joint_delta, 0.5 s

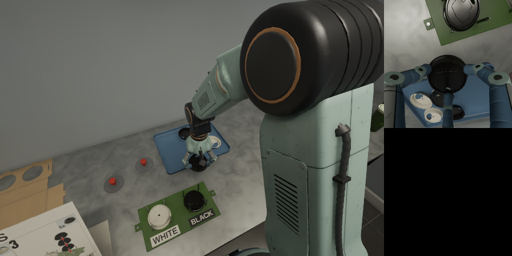R joints 2 15 121 0 37 -43, 393 -13 104, 0 -1 -100, 75 67 0, 65, tips 0 -41 146, 34 20 146, -35 20 146. Torso joints 282. Base. Camera 46 176 685, 64 -30 -71, -42 -91 0

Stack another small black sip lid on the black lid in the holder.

R394395661481453458485t500508499i489494497m511494497 B500500500
